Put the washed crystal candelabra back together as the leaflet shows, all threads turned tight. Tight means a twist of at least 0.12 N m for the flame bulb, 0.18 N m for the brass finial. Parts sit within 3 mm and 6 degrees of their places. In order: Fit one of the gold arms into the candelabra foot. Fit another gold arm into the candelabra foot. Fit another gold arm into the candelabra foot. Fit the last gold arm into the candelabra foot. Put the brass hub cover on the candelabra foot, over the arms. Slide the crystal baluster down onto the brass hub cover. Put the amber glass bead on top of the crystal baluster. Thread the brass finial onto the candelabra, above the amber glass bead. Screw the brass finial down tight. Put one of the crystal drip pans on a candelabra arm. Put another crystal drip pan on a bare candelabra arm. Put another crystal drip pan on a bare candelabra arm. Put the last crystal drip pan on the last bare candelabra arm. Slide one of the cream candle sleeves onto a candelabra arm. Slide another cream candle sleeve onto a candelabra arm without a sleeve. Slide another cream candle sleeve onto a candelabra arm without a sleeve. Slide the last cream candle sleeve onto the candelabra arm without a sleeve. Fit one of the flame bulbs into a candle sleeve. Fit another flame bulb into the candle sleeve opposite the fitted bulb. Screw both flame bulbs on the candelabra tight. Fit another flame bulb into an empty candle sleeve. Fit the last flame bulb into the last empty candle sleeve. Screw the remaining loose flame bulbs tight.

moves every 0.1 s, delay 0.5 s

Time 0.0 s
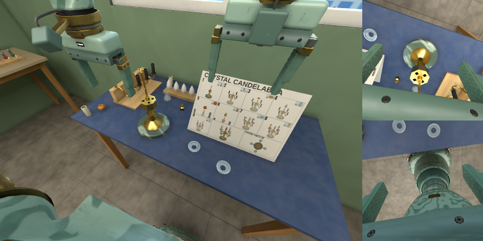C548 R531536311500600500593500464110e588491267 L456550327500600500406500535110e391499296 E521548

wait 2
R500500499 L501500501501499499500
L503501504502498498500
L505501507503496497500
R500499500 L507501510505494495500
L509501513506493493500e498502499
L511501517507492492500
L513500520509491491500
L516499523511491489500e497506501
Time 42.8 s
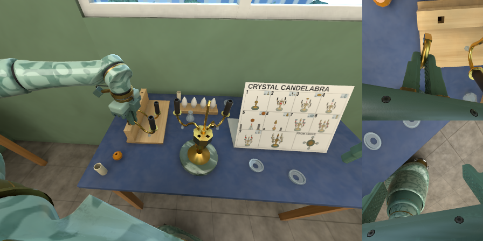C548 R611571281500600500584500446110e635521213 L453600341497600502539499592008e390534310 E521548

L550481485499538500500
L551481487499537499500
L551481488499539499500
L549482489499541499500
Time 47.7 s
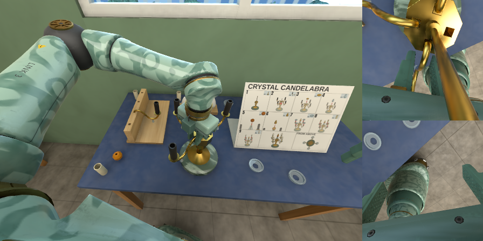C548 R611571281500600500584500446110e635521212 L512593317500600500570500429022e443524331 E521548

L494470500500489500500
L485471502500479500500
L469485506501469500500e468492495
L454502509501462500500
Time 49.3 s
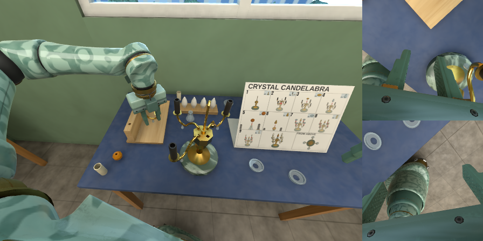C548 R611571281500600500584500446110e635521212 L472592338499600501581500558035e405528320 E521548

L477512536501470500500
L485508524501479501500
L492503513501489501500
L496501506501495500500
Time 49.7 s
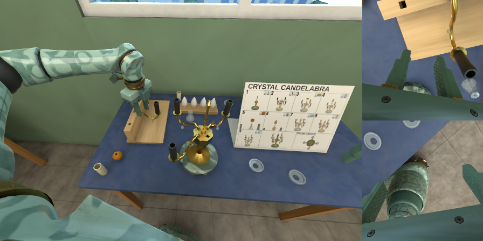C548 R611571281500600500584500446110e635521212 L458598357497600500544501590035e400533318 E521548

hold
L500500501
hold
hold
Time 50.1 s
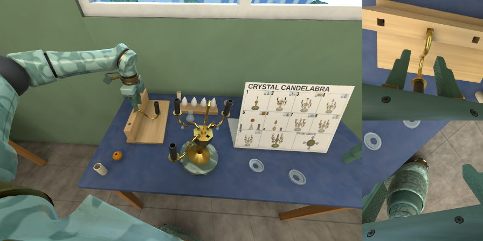C548 R611571281500600500584500446110e635521212 L449603370497600500506501600035e402535319 E521548

hold
L500510499500500501500
L499520499
L500524500
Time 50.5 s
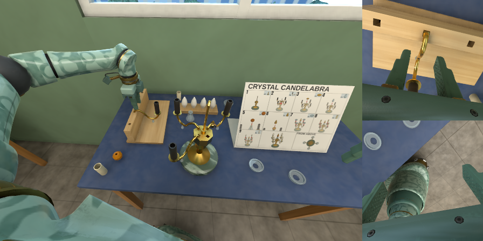C548 R611571281500600500584500446110e635521212 L448603371497600500504500600035e402535319 E521548

L500521500
L500513500
hold
hold
L500499499500500500465
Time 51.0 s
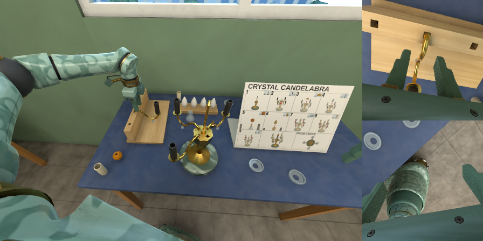C548 R611571281500600500584500446110e635521213 L448608371496600500504500600035e403537320 E521548

hold
hold
hold
hold
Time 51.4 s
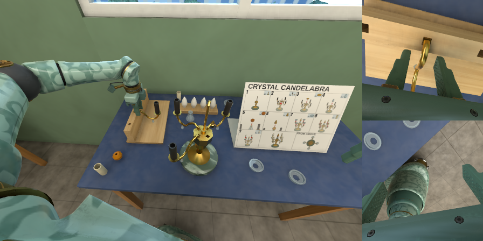C548 R611571281500600500584500446110e635521212 L448614371496600500504500600035e404540320 E521548

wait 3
L500498500
L500489500
L500478499
L500467498500501500500
L501462496500503500500
L507459487500505500500
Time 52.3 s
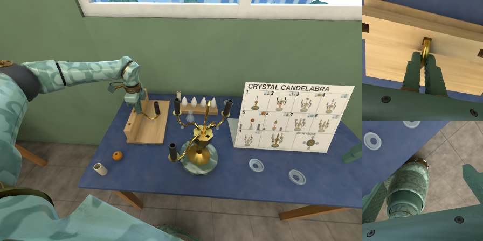C548 R611571281500600500584500446110e635521212 L448613371496600500504500600008e404540320 E521548

L513460475500508500500
L519468464500509500500
L523477457499508499500
L525481454499508499500
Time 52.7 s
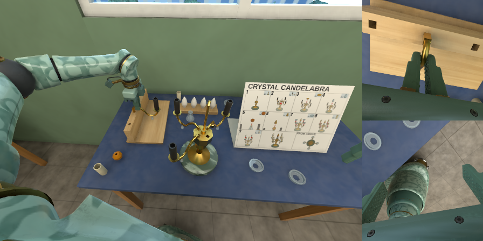C548 R611571281500600500584500446110e635521212 L448606371496600500505500600008e403536319 E521548

L526482453499508500500
L526482453499508500500
L526482453499508499500e506489503
L527482454499507499500
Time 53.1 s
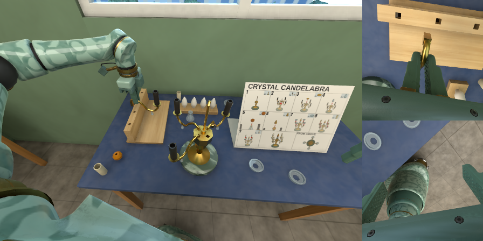C548 R611571281500600500584500446110e635521213 L454590362496600501515499599008e400530317 E521548

L528482454499507500500
L531481456498507500500
L534481459499508499500
L538481463499509499500
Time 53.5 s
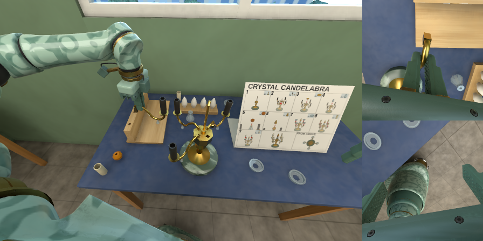C548 R611571281500600500584500446110e635521213 L464582344496600502525499597008e399527317 E521548

L542481467499510499500
L546481476498510499500
L549482484499510499500
L552485493499511499500
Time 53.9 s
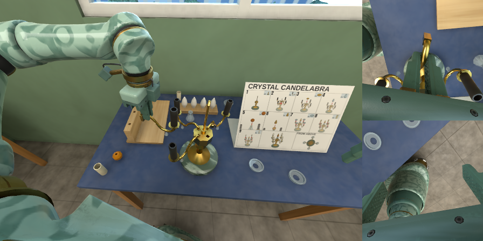C548 R611571281500600500584500446110e635521213 L476575325497600502535499594008e406522320 E521548

L553490500499511498500
L553502505499511498500
L548516507500511498500
L537533506500511498500
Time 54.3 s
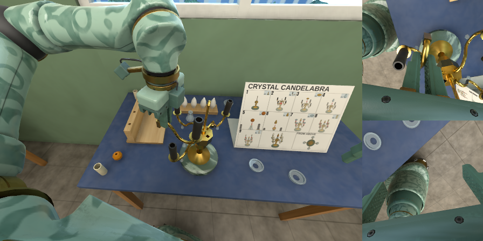C548 R611571281500600500584500446110e635521213 L493567313498600501548500588008e424517326 E521548

L524543504500510498500
L512538501500508499500
L505527500500505499500
L502515499
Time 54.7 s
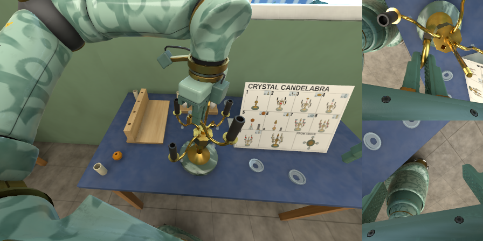C548 R611571281500600500584500446110e635521213 L515563312498600500560501580008e446513328 E521548

L501507500499501499500
L500502500
hold
hold
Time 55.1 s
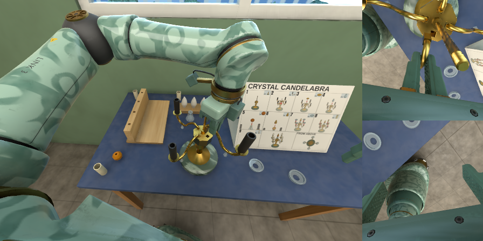C548 R611571281500600500584500446110e635521212 L526578314499600501571500570008e456521329 E521548

hold
hold
L503502502
L505503504
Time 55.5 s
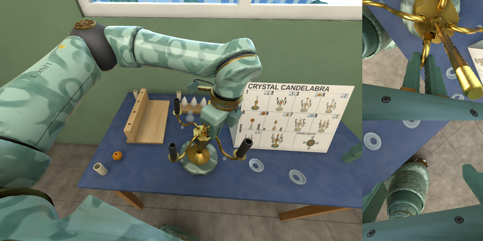C548 R611571281500600500584500446110e635521212 L526582314500600500573500569008e456524330 E521548

L505504503
L503504501
hold
hold
hold
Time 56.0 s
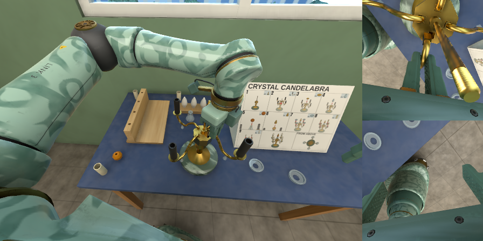C548 R611571281500600500584500446110e635521212 L527583315500600500573500569008e457524330 E521548

L500500500
L500500501
L500502501
L499504500
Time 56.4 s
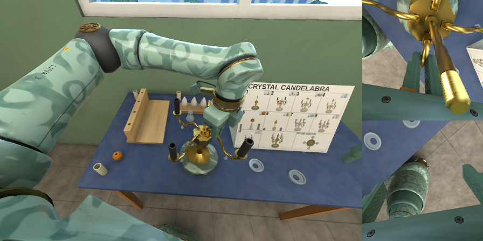C548 R611571281500600500584500446110e635521212 L528584316500600500573500569008e458525330 E521548

L499505499
L500504499
hold
hold
hold
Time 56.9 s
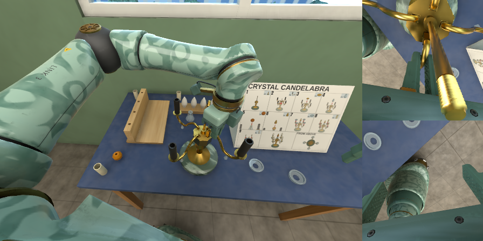C548 R611571281500600500584500446110e635521212 L528585316500600500573500569008e458525330 E521548

hold
L499506500
L499512500
L500513500
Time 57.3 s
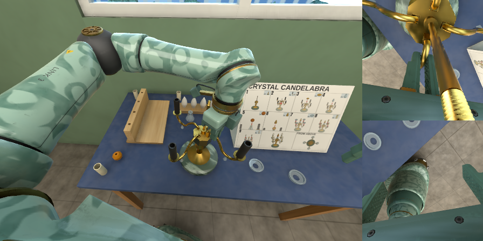C548 R611571281500600500584500446110e635521212 L528587316500600500573500569008e458527330 E521548

L500511500
L499506500
L499502500500500500514
hold
hold
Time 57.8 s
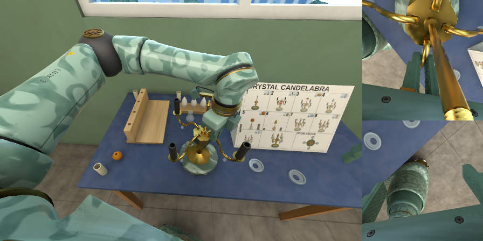C548 R611571281500600500584500446110e635521213 L528589316500600500573500569008e458528330 E521548

hold
hold
hold
L500498499
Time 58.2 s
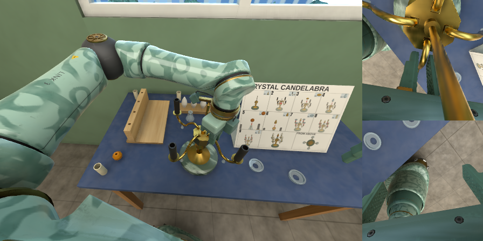C548 R611571281500600500584500446110e635521213 L528592316500600500573500569023e458530330 E521548

L500490499
L500480499501501500540
L499469500501500500540
L499463499500500500540
L500466499500500500523
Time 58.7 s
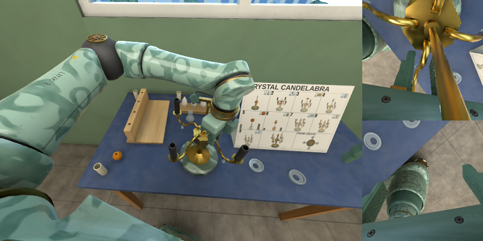C548 R611571281500600500584500446110e635521212 L528592316500600500573500569022e458530330 E521548

L500474499
L500485500
hold
L499499500
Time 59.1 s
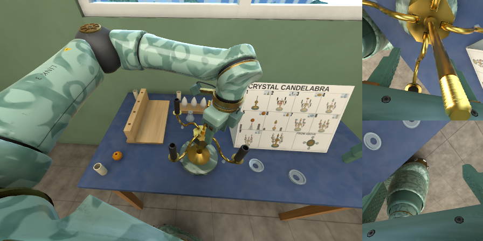C548 R611571281500600500584500446110e635521212 L528583316500600501573500569076e458525330 E521548

hold
hold
hold
B501500498
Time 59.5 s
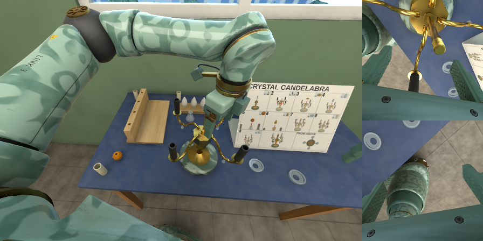C548 R611571281500600500584500446110e635521213 L528574316500600500573500568086e457519329 E521548

B503498494
B505496488
B508495481
B512493473
B515491466
B517489462
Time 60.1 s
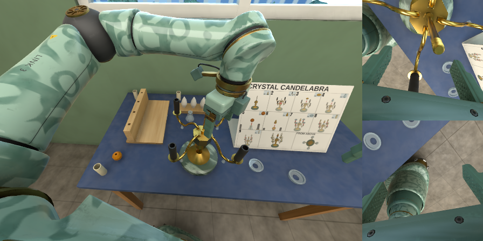C548 R611571281500600500584500446110e635521213 L528574316500600500573500568086e457519328 E521548

B519487456
B521486451
B523485447
B525484443
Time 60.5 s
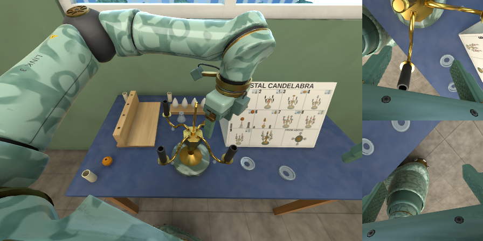C548 R611571281500600500584500446110e634521214 L528574316500600500573500568086e456519328 E521548

L501500500 B526483441
B527482439
B527482438
B526482438
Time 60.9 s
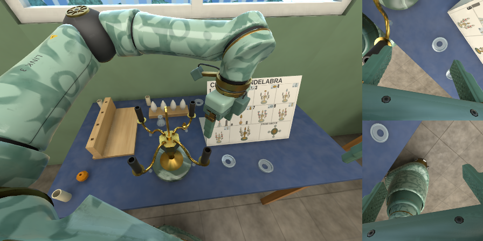C548 R611571281500600500584500446110e634521214 L528574316500600500573500568086e454519327 E521548

B527482438
B526483441
B525484443
B524484444
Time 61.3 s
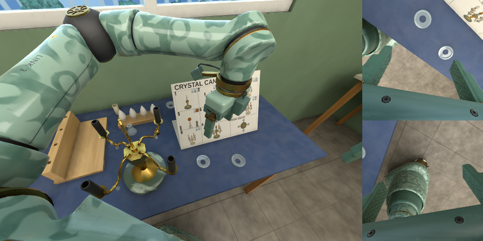C548 R611571281500600500584500446110e633521214 L528574316500600500573500568086e454519327 E521548

B522485449
B520487453
B519488458
B516490464
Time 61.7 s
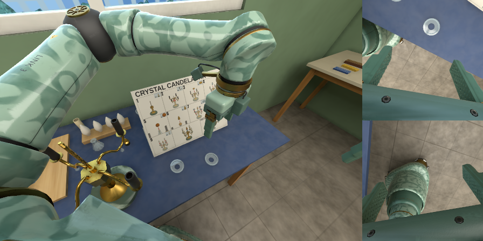C548 R611571281500600500584500446110e633521214 L528574316500600500573500568086e454519327 E521548

B513492470
B510494476
B508495483
B505497491
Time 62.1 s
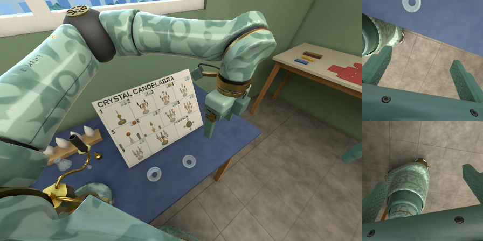C548 R611571281500600500584500446110e634521214 L528574316500600500573500568086e455519327 E521548

hold
hold
hold
hold
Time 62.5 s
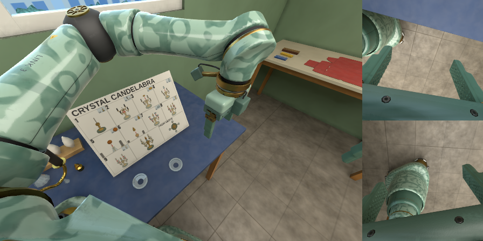C548 R611571281500600500584500446110e634521213 L528574316500600500573500568086e456519328 E521548

hold
L491498506502501500500
L479497514503503501500
L466495523505505501500
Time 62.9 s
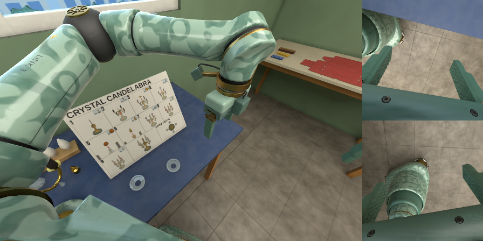C548 R611571281500600500584500446110e635521212 L528574316500600500573500568086e458519329 E521548

L458495529507507502500
L453494532508507503500
L453494532508507503500
L453493533508507503500
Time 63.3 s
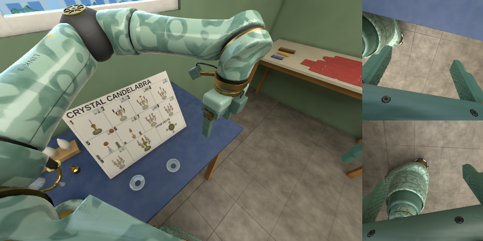C548 R611571281500600500584500446110e634521212 L526573318500600502574499568086e456518329 E521548

L453493534508507503500
L452492534509507504500
L452493533509507504500
L452493533508507505500
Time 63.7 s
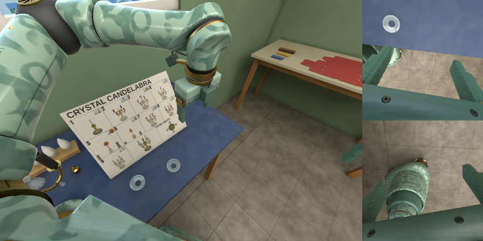C548 R611571281500600500584500446110e635521212 L508571330498599512580495560086e440515329 E521548

L452493534508507505500
L453492534508507505500
L452492534508507505500
L452493533508506505500
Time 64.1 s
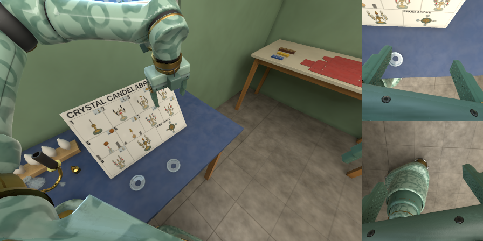C548 R611571281500600500584500446110e635521212 L488569344496597524586492550086e422512324 E521548

L452493533508506505500
L453492534508506505500e476506482
L452492534508506505500
L452491534509506506500
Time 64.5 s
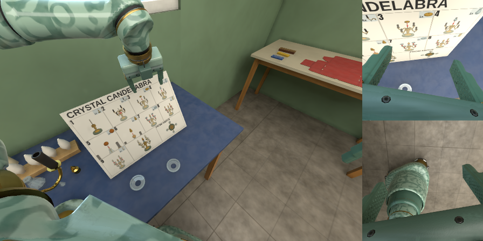C548 R611571281500600500584500446110e635521212 L468566357493594534591492540086e406513317 E521548

L454492532508506506500
L464494525506505505500
L475495517504503503500
L486497509503501502500
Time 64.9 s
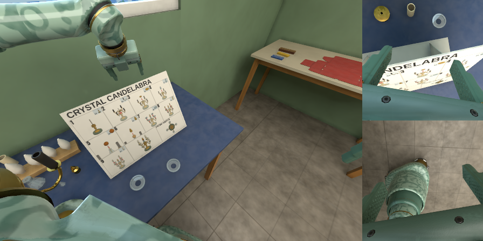C548 R611571281500600500584500446110e635521212 L449563371490589545595495531086e394516310 E521548

L494498504502501501500
L498499502
hold
hold
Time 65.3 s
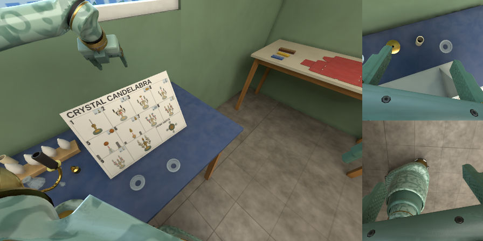C548 R611571281500600500584500446110e635521212 L432561383488584553597499523086e387520304 E521548

hold
L497508500500501500500
L493519501499503500500
L489532502499505500500
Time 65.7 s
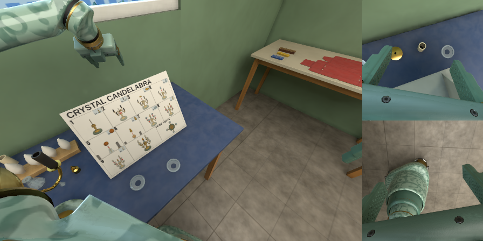C548 R611571281500600500584500446110e635521212 L429560385488582555598500521086e386521303 E521548

L486540504499507500500
L484546504499509500500
L484547504498509500500
L484547503499509500500e494510495
L484548504499509500500
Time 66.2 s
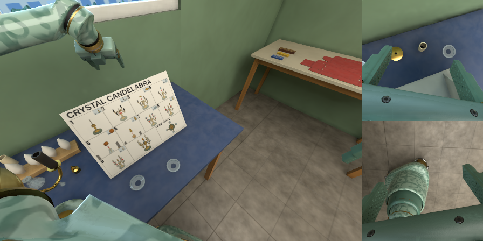C548 R611571281500600500584500446110e635521212 L428564385489583555598500519086e385523302 E521548

L484547504500509499500
L484548503499509499500
L484548503500509500500
L484548504500509500500
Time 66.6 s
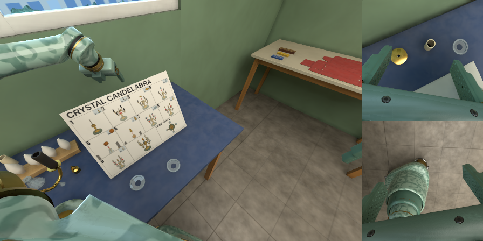C548 R611571281500600500584500446110e635521212 L422582387495584554600501508086e382530300 E521548

L485547504500508499500
L487544503500508499500
L492534502501506500500
L497523501501504500500
